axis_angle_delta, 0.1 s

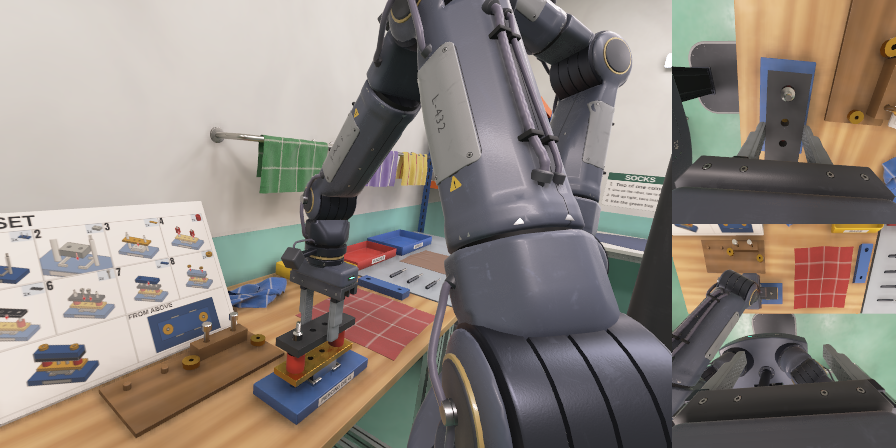R 283 -126 485, 0 0 -100, 0 -100 0, 110. L 384 -27 106, 0 0 -100, 100 -9 0, 50. Base. Camera 87 443 406, 50 -84 -20, -84 -53 9

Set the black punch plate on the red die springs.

right position: 0.0 0.0 0.0; rotation: -0.52 -0.86 -0.01 0.1
left position: 0.0 0.0 -0.2; rotation: -0.25 -0.36 -0.90 0.1; gripper: 4.0
base: 0.0 0.0 0.0
